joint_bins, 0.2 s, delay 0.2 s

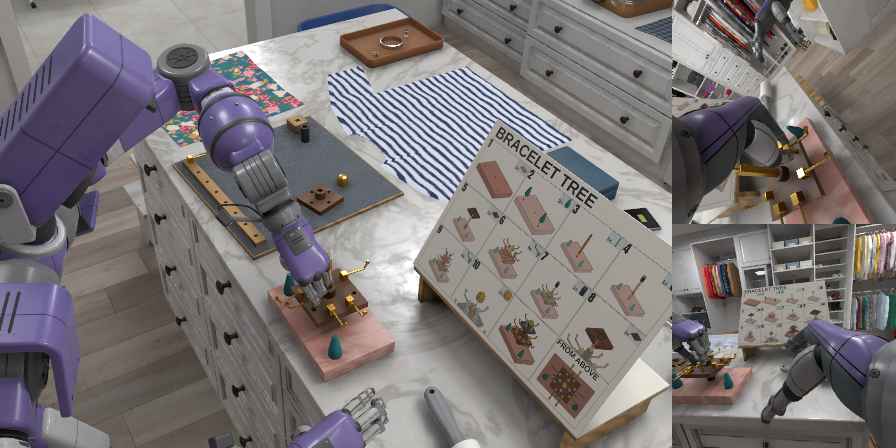R joints 19 65 9 120 -77 34 -173, 474 -220 1041, 20 74 -64, 91 11 41, 96, tips 15 -12 123, 21 106 124, 4 106 125, -13 107 122. L joints 132 45 -106 120 78 -45 10, 476 41 1016, 22 8 -97, -37 93 -1, 1, tips 15 -35 124, 16 -57 126, 6 -45 63, -10 -43 56. Torso joints 428. Base. Camera 388 -826 1904, 11 76 -64, 99 -15 0

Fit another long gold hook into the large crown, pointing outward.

128 128 128 128 128 128 128 255 128 128 128 128 128 128 128 128 128 128 128 128 127 128 128 128 126 129 128 1 128 128 128 128 128 128 128 128 128 128 128 128 128 128 128 128
